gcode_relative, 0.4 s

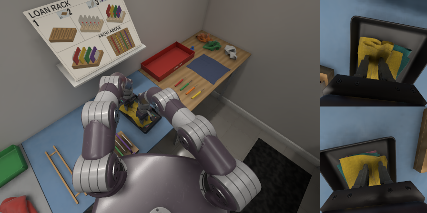R 435 151 829, -12 10 -99, -79 59 16, 29. L 529 271 828, -13 10 -99, 79 -59 -16, 29. Base. Head 5 57. Camera 13 7 1678, 54 4 -84, 8 -100 0

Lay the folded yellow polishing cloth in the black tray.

T1 G91 G1 X-3.5 Y2.8 Z0.3 A-0.3 B-0.3 C0.0 S32.7
T2 G91 G1 X-3.2 Y2.5 Z0.7 A-0.5 B-0.7 C0.0 S33.1
